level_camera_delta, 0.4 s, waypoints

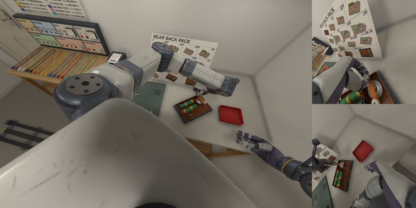R 381 483 101, -74 41 53, 66 60 45, 96, tips 15 -12 123, 21 106 124, 4 106 125, -13 107 122, -28 104 102. L 284 562 398, 0 100 0, 41 0 -91, 12, tips 15 -32 125, 24 -58 126, 7 -60 126, -10 -41 66, -22 -39 60. Base. Head 47 60. Camera 630, 0 87 49, 100 0 0

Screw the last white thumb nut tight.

R500500500t500500500i500500500r500500500l500500500 L500501500500555500488t502477492i498509496m499511495r500500496l501500497 B500500500
